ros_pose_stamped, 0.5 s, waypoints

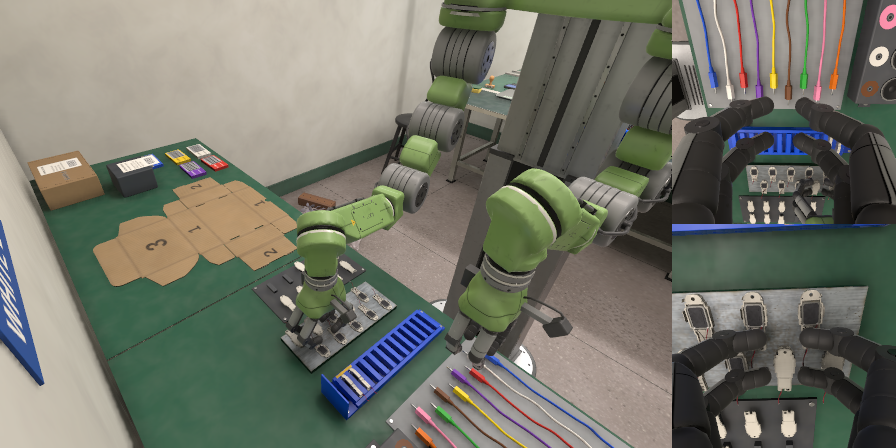R 596 -87 18, 0 0 -100, 100 -1 0, 24, tips 18 -20 130, 18 20 130, -18 19 129, -18 -19 130. L 505 172 163, 0 0 -100, 100 0 0, 18, tips 18 17 147, 18 -17 146, -18 -17 146, -18 17 146. Base. Camera 897 277 636, -55 -60 -59, -75 66 2
right_pose: {position: {x: 0.5964, y: -0.0870, z: 0.0178}, orientation: {x: 0.709, y: 0.705, z: -0.001, w: 0.001}}
right_gripper: {position: 0.0245}
right_thumb: {thumb_x: 0.0185, thumb_y: -0.0204, thumb_z: 0.1303}
right_index: {index_x: 0.0184, index_y: 0.0201, index_z: 0.1303}
right_middle: {middle_x: -0.0184, middle_y: 0.0191, middle_z: 0.1292}
right_ring: {ring_x: -0.0184, ring_y: -0.0192, ring_z: 0.1297}
left_pose: {position: {x: 0.5050, y: 0.1722, z: 0.1625}, orientation: {x: 0.708, y: 0.706, z: -0.001, w: 0.001}}
left_gripper: {position: 0.0180}
left_thumb: {thumb_x: 0.0184, thumb_y: 0.0170, thumb_z: 0.1467}
left_index: {index_x: 0.0184, index_y: -0.0169, index_z: 0.1464}
left_middle: {middle_x: -0.0184, middle_y: -0.0169, middle_z: 0.1464}
left_ring: {ring_x: -0.0184, ring_y: 0.0170, ring_z: 0.1464}
base: {forward: 0.0000, left: 0.0000, turn_left: 0.000}

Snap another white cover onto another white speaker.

right_pose: {position: {x: 0.5960, y: -0.0871, z: 0.0236}, orientation: {x: 0.709, y: 0.705, z: -0.001, w: 0.001}}
right_gripper: {position: 0.0251}
right_thumb: {thumb_x: 0.0185, thumb_y: -0.0207, thumb_z: 0.1303}
right_index: {index_x: 0.0184, index_y: 0.0205, index_z: 0.1302}
right_middle: {middle_x: -0.0184, middle_y: 0.0203, middle_z: 0.1303}
right_ring: {ring_x: -0.0184, ring_y: -0.0204, ring_z: 0.1302}
left_pose: {position: {x: 0.5051, y: 0.1724, z: 0.1624}, orientation: {x: 0.708, y: 0.706, z: -0.001, w: 0.002}}
left_gripper: {position: 0.0183}
left_thumb: {thumb_x: 0.0184, thumb_y: 0.0170, thumb_z: 0.1469}
left_index: {index_x: 0.0184, index_y: -0.0173, index_z: 0.1465}
left_middle: {middle_x: -0.0184, middle_y: -0.0173, middle_z: 0.1465}
left_ring: {ring_x: -0.0184, ring_y: 0.0173, ring_z: 0.1465}
base: {forward: 0.0001, left: 0.0000, turn_left: 0.000}
